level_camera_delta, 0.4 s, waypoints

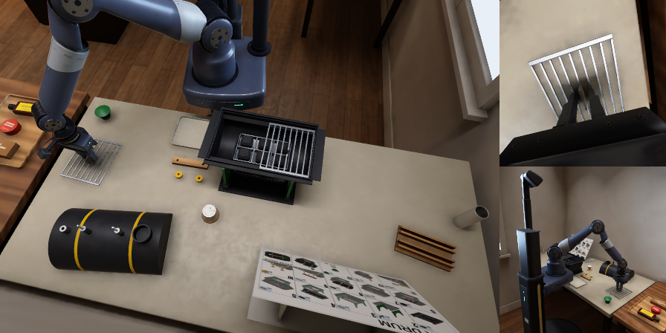R -533 847 483, 0 100 0, -96 0 27, 23. Base. Camera 1630, 1 88 47, 100 -1 0

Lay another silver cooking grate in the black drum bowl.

R500504500499499500500 B500500500
